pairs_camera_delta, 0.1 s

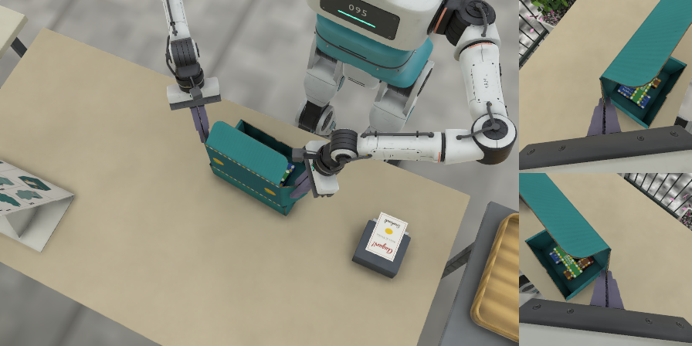R -147 -99 1447, 13 72 68, -98 18 -1, 2. L 92 50 1384, -36 42 83, -20 -91 37, 2. Base. Camera 2275, -7 -35 -94

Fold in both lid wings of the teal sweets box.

R: position x=+13 y=+3 z=+11 rotation rx=+0.9 ry=+5.4 rz=+13.4 grip=-2 | L: position x=-4 y=-10 z=+6 rotation rx=-0.9 ry=-5.5 rz=-13.4 grip=-2 | base forward=+0 left=+0 turn_left=+0.0
